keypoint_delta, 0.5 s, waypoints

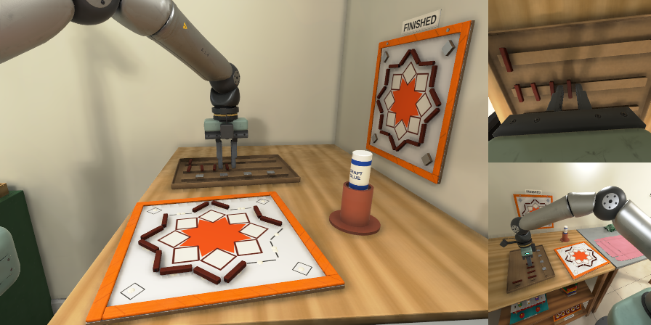R -48 220 721, 0 100 0, 99 0 13, 24. Base. Camera 1024, 0 29 96, 100 1 0

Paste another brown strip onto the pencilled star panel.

R500497500518500502482500498 B500500500
